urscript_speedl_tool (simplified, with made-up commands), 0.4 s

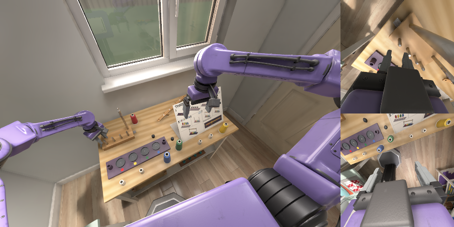R 112 353 317, 0 100 0, 95 0 31, 94. L -432 656 351, 1 100 -1, 44 0 90, 32. Base. Camera 782, 0 76 65, 100 0 0

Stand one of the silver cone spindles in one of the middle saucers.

right: speedl(in_tool([0.000, 0.000, 0.000, 0.00, 0.00, 0.00]), a=5)
right: rq_move(0)
left: speedl(in_tool([0.019, 0.009, 0.008, 0.00, 0.01, -0.19]), a=5)
left: rq_move(168)
set_base([0.000, 0.000, 0.000])
